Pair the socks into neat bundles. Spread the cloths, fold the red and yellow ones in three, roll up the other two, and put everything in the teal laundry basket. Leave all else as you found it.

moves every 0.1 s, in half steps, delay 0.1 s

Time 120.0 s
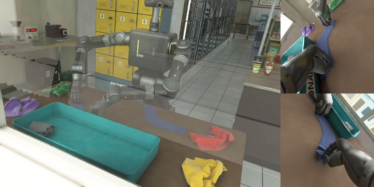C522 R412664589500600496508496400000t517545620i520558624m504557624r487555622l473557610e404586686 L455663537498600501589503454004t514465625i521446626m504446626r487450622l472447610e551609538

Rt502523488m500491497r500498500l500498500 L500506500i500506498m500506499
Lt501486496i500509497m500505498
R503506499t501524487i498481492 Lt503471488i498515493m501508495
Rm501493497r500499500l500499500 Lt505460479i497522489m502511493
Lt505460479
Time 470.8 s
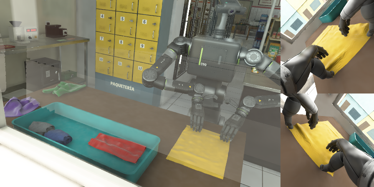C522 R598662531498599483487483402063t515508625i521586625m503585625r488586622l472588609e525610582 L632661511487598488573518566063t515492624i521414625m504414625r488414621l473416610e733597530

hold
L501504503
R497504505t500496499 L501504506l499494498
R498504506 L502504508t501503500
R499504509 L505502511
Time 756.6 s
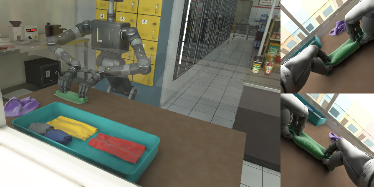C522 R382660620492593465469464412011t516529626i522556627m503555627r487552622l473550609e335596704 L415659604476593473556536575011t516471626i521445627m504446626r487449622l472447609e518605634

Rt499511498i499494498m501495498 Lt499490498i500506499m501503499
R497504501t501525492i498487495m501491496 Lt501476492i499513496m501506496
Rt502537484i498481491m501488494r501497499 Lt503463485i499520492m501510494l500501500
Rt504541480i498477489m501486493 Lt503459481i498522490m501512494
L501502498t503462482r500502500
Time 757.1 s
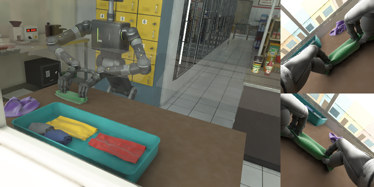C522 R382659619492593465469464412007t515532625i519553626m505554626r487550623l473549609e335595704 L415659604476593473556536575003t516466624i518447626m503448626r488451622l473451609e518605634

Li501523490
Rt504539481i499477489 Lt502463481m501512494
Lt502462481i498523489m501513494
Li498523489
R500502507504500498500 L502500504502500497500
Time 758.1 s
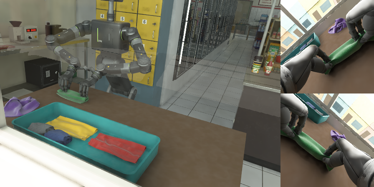C522 R383658623496597474467474409006t516533625i521553626m505553626r488548622l473549609e334593704 L416657606481596481557527578002t519465625i521448626m508449626r487452622l473451609e518603632

R507476514523500487500 L505474513523500487500
R505474511526500486500r501496498 L505474511523500487500
R503478507526500486500 L503478507526500486500e485466480
R499482502525500488500 L499484502526500486500e480468479
R496486495525500488500 L496488495526500486500
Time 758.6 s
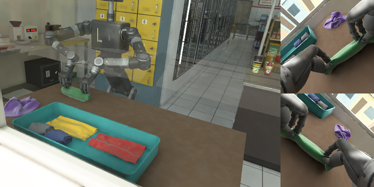C522 R385653626507600496466498406005t517532625i521552626m508553626r488546621l473549609e332585702 L418652609492600503558502581002t519465625i521448626m508450626r488453622l473451609e516595628

R496490492526500486500 L494490491526500486500
R495492489525500485500 L493490488525500488500
R493494488525500485500e512484482 L492494487526500486500
R490496486525500488500e516488480 L491498484525500485500
R488500482525500488500e520494477 L488500482523500487500
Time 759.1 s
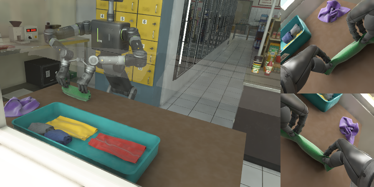C522 R384651624519596518467524409005t517532625i521552626m508552626r488546621l473549609e333580699 L417651607505596526557476578001t519466625i521448626m508450626r488453622l473451609e509590624

R487506477526500486500e527504475 L487504477525500488500
R485508473526500486500e532506471 L485506473526500486500
R485510473525500488500 L485508473523500487500
R485510473523500487500 L486512474523500487500
R487510477519500489500 L486510474519500489500
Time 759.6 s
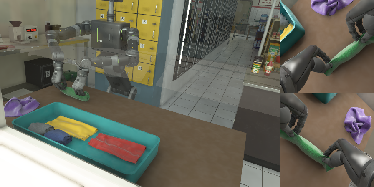C522 R381653618530587539471548417005t517532625i521551626m508552625r488546620l473549609e341580691 L414653601516587547553453570001t519466625i521448626m508450626r488453622l473451609e495589622

R489512481514500493500 L487512479514500493500
R490514483511500495500 L489514481509500494500
R490518483508500496500 L491518482509500494500
R490518486508500496500 L491518484508500496500
R493516488508500496500 L492516490507500497500
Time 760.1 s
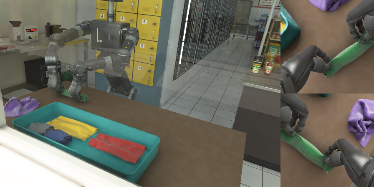C522 R378657613536579549475559423005t517532625i521551626m508552625r488545620l473549609e352584684 L411656595521579557550441563001t519466625i521448626m508450626r488453622l473451609e481590623

R496512492507500497500 L496512492505500496500
R497510498 L498510496
R497504501
R499500502500500500500 L501500503500498500500
hold
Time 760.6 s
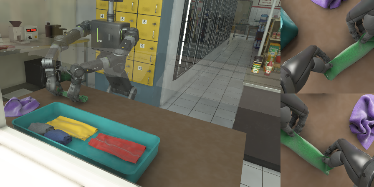C522 R377660611537577552476562425005t517532625i521551626m508552625r488545620l473549609e360587680 L410659593523577560549438561001t519465625i521448626m508450626r488453622l473451609e474591624

hold
R498492503i498480490r500499499 L500494500i498521490
R498488503t501527490i499492497m497496498r499509503l497508503 L500490500t499475489i499509496m497502497r499490502l497491502
R496488502t499496500i501520503m497517502r498527505l495527503 L500490500t497507500i501481502m497482502r498474503l495472503
R497490501497500501500t498470500i500536501m497540500r498543502l499541499 L500492500496500502500t496533500i501465501m498459501r499458501l499458498
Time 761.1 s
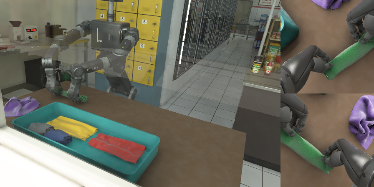C522 R377659611537577552476562426005t517532625i521551626m507552626r488547621l472551610e360586680 L410659593522577560548438562002t519465625i521448626m508450626r487451622l472449610e474591624

R497490498493500503500t498463499i500540498r500539499 L499490497493500503500t496541500i500463499m498463500r500462498l502469497
R497490498492500504500t499469498l502517496 L498488496492500504500r502477497l502483496
R498492499492500504500t500488499m499513499r501513498l503509496 L497490498492500504500t500512499i499487498m499488498r501486497l503491496
R497492498491500503500t500498500m499507499r501510498 L497492498492500504500t500502499m499491498r501490498
R497488498489500505500i500501500r501509498 L498490496489500505500m500496499r501493498
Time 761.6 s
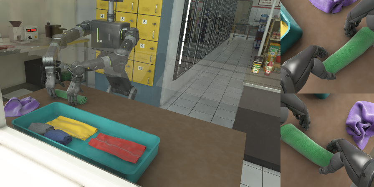C522 R376657610535581548475557422083t515496624i521596625m504594626r487593622l472594607e357585682 L409656592520581555550443565083t515503625i521405626m504406626r487405622l472407608e477590623

R498484499487500505500l501500500 L498484499488500507500t500499500m500499500
R501476503483500508500m500499500r500499500 L501476503484500509500m500501500r500501500
R501470506481500511500e458474520 L502470504481500511500r499503501e544486491
R502470508478500511500r500497501e458470522 L503470507477500513500r499503501
R503470509475500512500 L503470509475500512500
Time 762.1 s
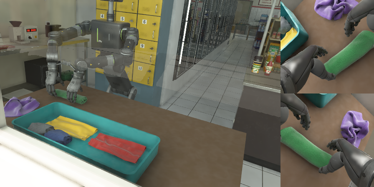C522 R376652609528589536471543415083t515498625i521596625m504596625r488598621l473595607e348581686 L409652591513589543554457572084t515502625i521404626m504404625r488402621l473407608e486588622

R505474513474500514500 L505474513474500514500
R508476517471500514500 L508476517471500514500
R510482524471500514500 L511482522470500516500
R513486528471500514500 L513486528470500516500
R514492529471500514500 L514492529473500515500
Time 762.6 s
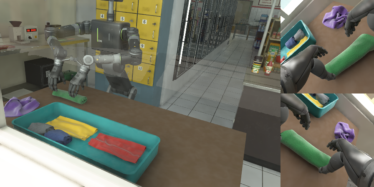C522 R377647612516598512467517407083t515498625i521596625m504596625r488597622l473595607e337575694 L411647594501598519558484580083t515502625i521404626m504404625r487403621l473407608e500587621

R514496526474500514500 L512494525477500513500
R510498521479500510500e489504512 L510498521479500510500
R508498517483500508500 L508498517482500509500
R505498513486500507500 L506500516486500507500
R505500511491500506500 L504498512491500506500
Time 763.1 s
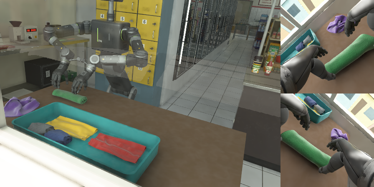C522 R380646616506599491466494406083t515498625i521596625m504596625r488597622l473595607e333576699 L413646598490599499558507581083t515502625i521404626m504404625r487403621l473407608e511590624

R503500507
R501500503497500501500
hold
hold
hold
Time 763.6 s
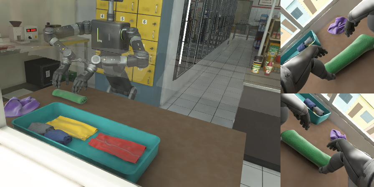C522 R380647617504599488466490406083t515498625i521596625m504596625r488597622l473595607e332578699 L413646599488599497558510581083t515502625i521404626m504404625r487403621l473407608e512591625

hold
R497502501 L500504500
R495508497503500499500 L497510498
R494514494 L495516497501500498500e489500498
R492518490504500498500 L493520496
R493522493 L496522495501500498500
R494522494503500499500 L497524498502502497500
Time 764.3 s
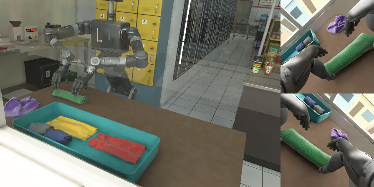C522 R379650615504599490466492406083t515498625i521596625m504596625r488597622l473595607e333579699 L412649598489599497558509581083t515502625i521404626m504404625r487403621l473407608e511592625

R497522498 L498522499
R500524500 L499522502500500500500
R499526502 L500524500
R500524500e505508496 L499524502
R499522502e505508496 L499522502
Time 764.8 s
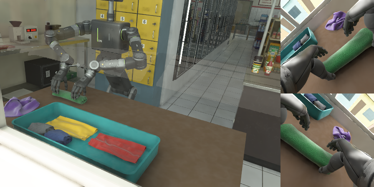C522 R378656614505600491466494406083t515498625i521596625m504596625r488597622l473595607e335583698 L412656597490599498559507581083t515502625i521404626m504404625r487403621l473407608e509595626

R499518502 L501520503
R499514502 L501514503
R500508500 L501510503
hold
R501500503
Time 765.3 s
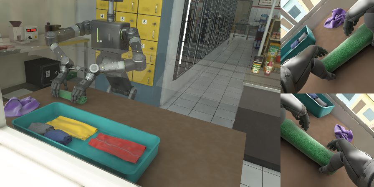C522 R378661614505600491466493406083t515498625i521596625m504596625r488597622l473595607e336585698 L412661597490599498559507581083t515502625i521404626m504404625r487403621l473407608e508597627

hold
hold
Rt500502500i500496500m500497500r500498500l499491503 Lt500498500i500502500m500503500r500504500l499504501
Rt500508500i500491500m500491500r500492500l499484503 Lt500492500i500508500m500509500r500509500l499509502
Rt500511500i500487500m500488500r500488500l500483502 Lt500489500i500511500m500512500r500513500l499513501
Rt500511500i500487500m500488500r500488500l500489500 Lt500489500i500511500m500512500r500513500
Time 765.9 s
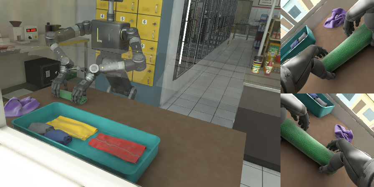C522 R378662614505600491466493406072t515503625i521589625m504590625r488591622l472583610e336585698 L412661597490599498559507581073t515497625i521409626m504410625r487410621l473416611e508598627

Rt500510500i500487500m500488500r500488500l500497500 Lt500490500i500511500m500512500r500512500
Rt500510500i500495500m500489500r500488500l500499500 Lt500490500i500511500m500511500r500507500
Rt500510500i500495500m500495500r500495500 Lt500490500i500504500m500505500r500505500l500503500
Rt500499500i500499500m501500500r500494500l500497500 Lt500497500i500505500m500504500r500504500
Rt501512498i500490499m500496499r500493500l500494500 Lt500497500
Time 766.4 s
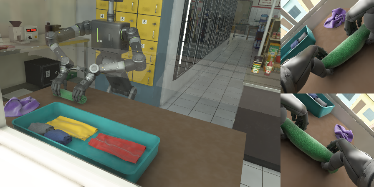C522 R378662614505600491466493406042t515518625i521576625m504575625r488576622l472576609e336585698 L412661597490599498559507581043t515482625i521423626m504425625r487424621l472423609e508598627

Rt502526493i500483497m500491498 Lt501489498i500508499m500504500r500506500l500505500
Rt503532490i499481495m500489497r500495500l500496500 Lt502475494i500514497m500507498r500506500l500505500
Rt501520494i499486497m500491499r500494500l500495500 Lt502474493i500515497m500508498r500506500l500506500
Rt500506499i500492499m500494500r499493500l500494500 Lt500487497i500509498m500506499r500505500l500505500
R499498502t499501500i500495499m500496500 Lt499498500i500505499r500505500l500505500
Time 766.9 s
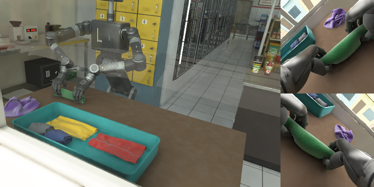C522 R378662614505600491466493406018t517533622i521565624m504567624r488567622l472568609e336585698 L412661597490599498559508581017t517465621i521434624m504432624r487432621l472430609e508598627

Rt499501501i500495500m500496500r500494499l501495500 Lt499501501i500503500r500505500l500504500
Rt499500501i500496500 Lt499502501m500502500l500503500
Rt499500501i500497500 Lt499502501i500502500m500501501r500503500l500502500
Rt499501500r500496500l500498500 Lt499501500m500501501r500503500l500502500
Rt498501500m500498500r500496500l500498500 L499498502t499501500
Ll500502500
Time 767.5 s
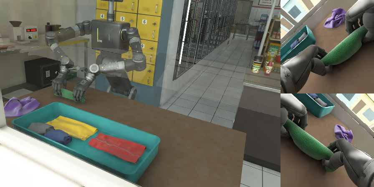C522 R378661614505600491466493406022t517527624i521564625m504565625r487561622l473561609e336585698 L412661597490599498559507581022t516471624i521434625m504434625r487438622l472436609e508598627

Rt499501500 Lt499500500i500501500
R501498503t499501500r500497499l500499500 Lt499501500
R499494502i500498500 L500492500
R499488502498500499500 L500486500499500502500
R497478501497500501500 L500478500
R498472499494502501500m500498500l500499500 L498474499496500502500
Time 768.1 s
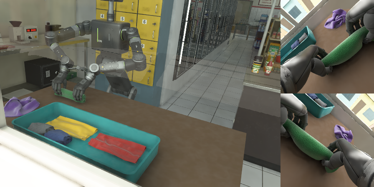C522 R378660614505599491466493406024t516525625i521563626m504564625r487558622l473559609e336585698 L412660597489599498559508581025t516474624i521434625m504435625r487439622l472438609e509597626

R498470499i500498499r500498500 L497468498496500502500
R498470499496500502500 L498468499496500502500e502484494
R497470498496500502500i500498500 L498468499496500502500
R498472499496500502500 L498472499
R498474499496500502500 L498474499499500502500
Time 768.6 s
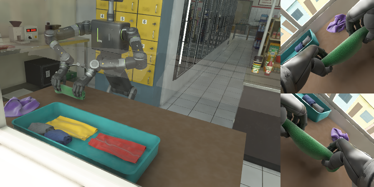C522 R377653613503599487466489407023t516525625i521563626m504563625r487557622l473558609e334582698 L411653596488599495558511580025t516474624i521434625m504435625r487439622l472438609e510594625

R498476499t499503499m500499500l500499500 L498476499496500502500
R498482499497500501500i500498499r500499500 L499480502
R500488500e498490499 L499486502
R501492503
Ri500498500m500499500
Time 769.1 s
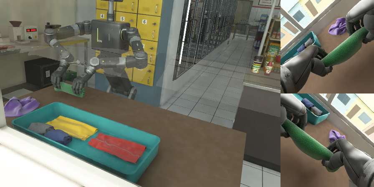C522 R377649612502599485466487407023t516525624i521562625m504562625r487557622l473557609e333580699 L411648596487599493558513580025t515474624i521434625m504435625r487439622l472438609e510593625

hold
hold
R491490499497500501500 L493490500499500502500
R482480498 L484480499
R473468496496500502500 L473468496496500502500
R467460495493500503500 L466460494493500503500
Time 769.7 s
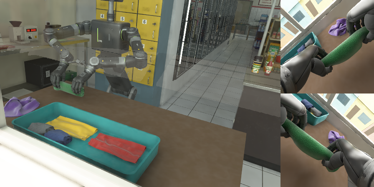C522 R376647612502599484466486407022t516524624i521562626m504562625r487556622l473557609e332578699 L409647595486599493558514580025t515474624i521434625m504435625r487439622l472438609e509592625

R466458494493498503500 L464456493493500503500
R463456494493498503500e483470515 L463456494493500503500
R466456494495500504500e485472514 L464456493493498503500e468484490
R466458494495500504500e487478513 L464458493493500503500e470484491
R468462493495500504500e488482514 L467460495493500503500e471486493
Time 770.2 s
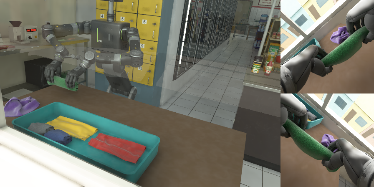C522 R366637610499598479467480408022t516525624i521562626m504562625r487556622l473557609e328572703 L400636593484598488557520579025t515474624i521434625m504435625r487439622l472438609e502590622

R470466494493500503500e489484512 L473468496495500504500e475490495
R478474497 L479474495
R486480500 L485482497497500501500
R493488500499500502500 L493488500497500501500
hold
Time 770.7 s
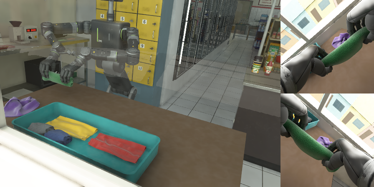C522 R360629608497597476468476408022t516525624i521562626m504562626r487556622l473557609e326568706 L393629591482597484557524579025t515474624i521434625m504435625r487439622l472438609e496587621

hold
hold
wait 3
B501503500
B503509500
B505516500
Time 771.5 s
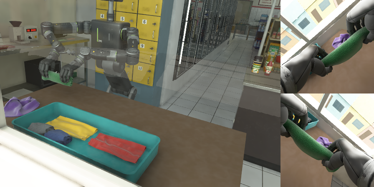C522 R359629608497597475468475409022t516525624i521562626m504562626r487556622l473557609e326568706 L393628591481597483557524578025t515474624i521434625m504435625r487439622l472438609e496587621

B507523501
B509530501
B512536501
B513541500
B515546501
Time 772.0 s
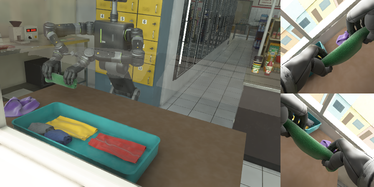C522 R369629598497597475468475409022t516525624i521562626m504562626r487556622l473557609e336568696 L403628581482597483557524579025t515474624i521434625m504435625r487439622l472438609e506587611

B516551501
B518556501
B518559501
B520563501
B520564501
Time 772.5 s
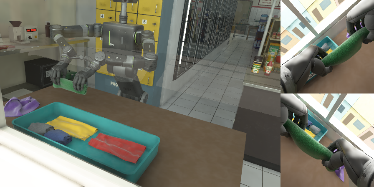C522 R390629577497597475468475408022t516525624i521562626m504562625r487556622l473557609e356568675 L424628560482597483557524579025t515474624i521434625m504435625r487439622l472438609e527587590

B521567501
L501498503 B522569502
B522569501
B522569501
B522569501
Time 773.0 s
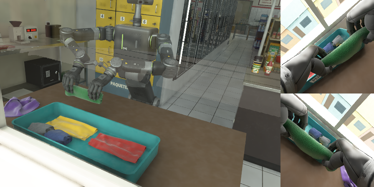C522 R417629549497597475469476408022t516525624i521562626m504562625r487556622l473557609e383568648 L451629533482597483556524579025t515474624i521434625m504435625r487439622l472438609e554587564

B521567502
B520565501
B520564501
B519559501
B518555502
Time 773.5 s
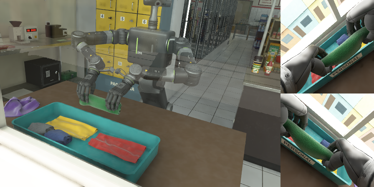C522 R444629523497597475469475408022t516525624i521562626m504562625r487556622l473557609e409568621 L478629506482597483556524579025t515474624i521434625m504435625r487439622l472438609e581587538

B516552501
B515547501
B513541500
B511535501
B509529500
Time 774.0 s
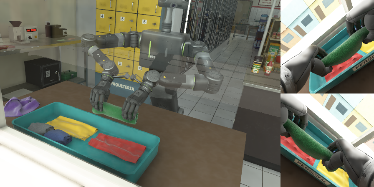C522 R465629503497597475469476408022t516525624i521562626m504562626r487556622l473557609e429568601 L499629486481597483556524579025t515474624i521434625m504435625r487439622l472438609e601587519

B507523501
B505516500
B503509500
hold
hold
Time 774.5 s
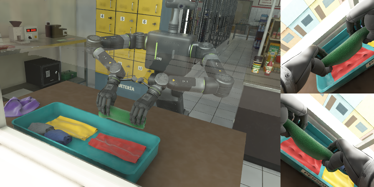C522 R473629495497597475469476408022t516525624i521562626m504562625r487556622l473557609e437568593 L507629478481597483555524580025t515474624i521434625m504435625r487439622l472438609e609587511

R493498493 L493498493
R489498478497500501500 L489498478497500501500
R484500463 L481500460
R478502454496500502500 L476502450496500502500
R475504452496500502500 L474504449496500502500
